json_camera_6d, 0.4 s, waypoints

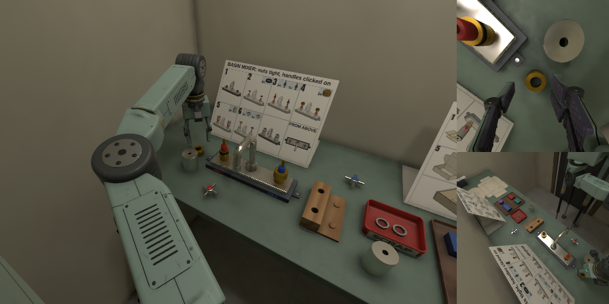R -104 -50 759, 0 77 64, -98 14 -17, 55. Base. Head 31 40. Camera 523, 0 -77 -64
{"arm": {"position": [-0.104, -0.050, 0.759], "rotation": [0.221, 0.620, -0.753, -0.975, 0.141, -0.170], "gripper": 0.055}, "base": [0.000, 0.000, 0.000], "head": [0.544, 0.691]}

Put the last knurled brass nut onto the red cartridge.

{"arm": {"position": [-0.111, -0.045, 0.769], "rotation": [0.245, 0.616, -0.749, -0.970, 0.156, -0.189], "gripper": 0.056}, "base": [0.000, 0.000, 0.000], "head": [0.543, 0.691]}
